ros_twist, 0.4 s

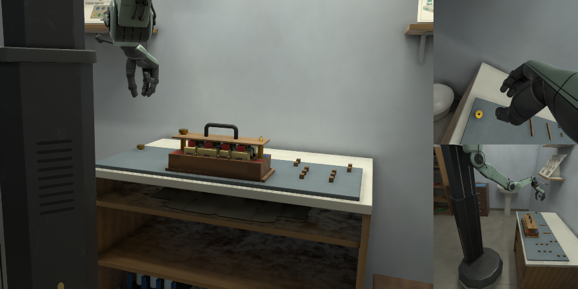R 382 712 216, 0 0 -100, 93 36 0, 36, tips 19 28 148, 31 84 150, 8 84 150, -13 48 80. Base. Camera -251 -663 327, 56 80 -19, 82 -57 3

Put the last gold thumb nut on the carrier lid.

twist: {linear: {x: 0.000, y: 0.001, z: -0.028}, angular: {x: 0.00, y: 0.00, z: 0.00}}
gripper: {position: 0.036}
thumb: {thumb_x: 0.000, thumb_y: 0.000, thumb_z: 0.000}
index: {index_x: 0.000, index_y: 0.000, index_z: 0.000}
middle: {middle_x: 0.000, middle_y: 0.000, middle_z: 0.000}
ring: {ring_x: 0.000, ring_y: 0.000, ring_z: 0.000}
cmd_vel: {linear: {x: 0.000, y: 0.000}, angular: {z: 0.000}}
